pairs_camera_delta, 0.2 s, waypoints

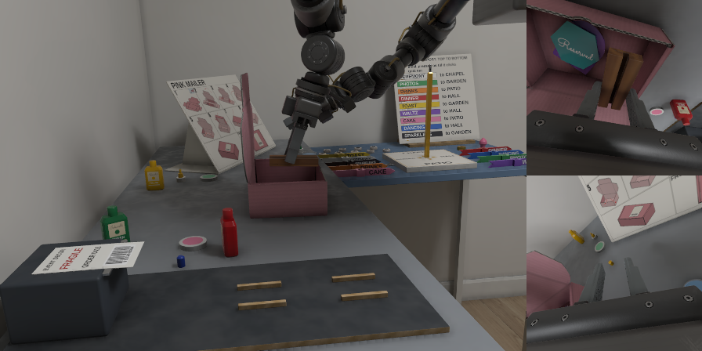R 75 -145 1250, -86 48 19, 27 10 96, 32. L 57 -44 931, -29 92 25, -3 25 -97, 39. Base. Camera 305, -5 -97 -25

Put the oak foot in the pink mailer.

R: position x=+0 y=+0 z=+0 rotation rx=+0.1 ry=+0.0 rz=+0.0 | L: position x=+0 y=+1 z=-1 rotation rx=+0.0 ry=+0.1 rz=+0.0 grip=-5 | base forward=+0 left=+0 turn_left=+0.0
